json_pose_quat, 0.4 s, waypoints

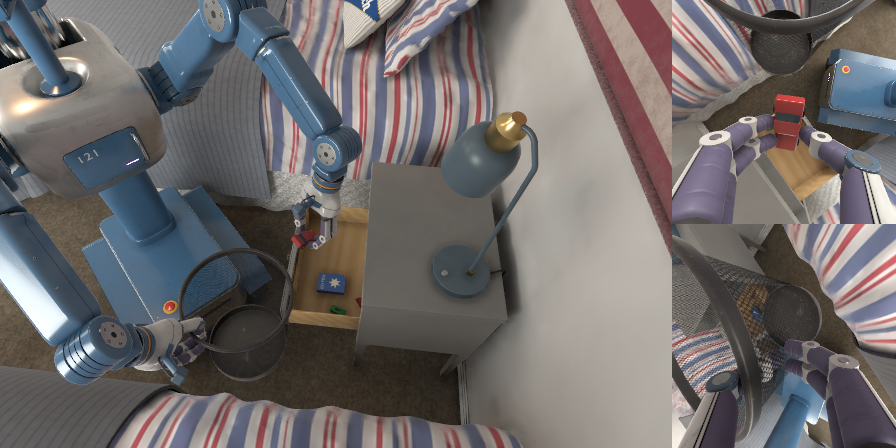R 634 -50 482, -8 45 -89, 15 -88 -46, 0, tips 0 -9 144, 12 8 145, -12 8 145. L 583 259 499, 0 -32 -95, -99 -13 4, 25, tips 0 25 145, 12 -18 147, -12 -15 146. Camera 990 -12 1256, -43 37 -83, 63 78 2
{"right": {"position": [0.634, -0.050, 0.482], "rotation": [0.234, -0.968, -0.085, 0.021], "gripper": 0.000, "thumb": [0.000, -0.009, 0.144], "index": [0.012, 0.008, 0.145], "middle": [-0.012, 0.008, 0.145]}, "left": {"position": [0.583, 0.259, 0.499], "rotation": [0.121, 0.745, -0.647, 0.107], "gripper": 0.025, "thumb": [0.000, 0.025, 0.145], "index": [0.012, -0.018, 0.147], "middle": [-0.012, -0.015, 0.146]}}

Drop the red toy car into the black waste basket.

{"right": {"position": [0.634, -0.051, 0.483], "rotation": [0.239, -0.967, -0.085, 0.021], "thumb": [0.000, 0.012, 0.131], "index": [0.012, -0.003, 0.141], "middle": [-0.012, -0.006, 0.139]}, "left": {"position": [0.606, 0.176, 0.579], "rotation": [0.128, 0.721, -0.668, 0.135], "gripper": 0.010, "thumb": [0.000, 0.013, 0.141], "index": [0.012, -0.005, 0.142], "middle": [-0.012, -0.010, 0.144]}}
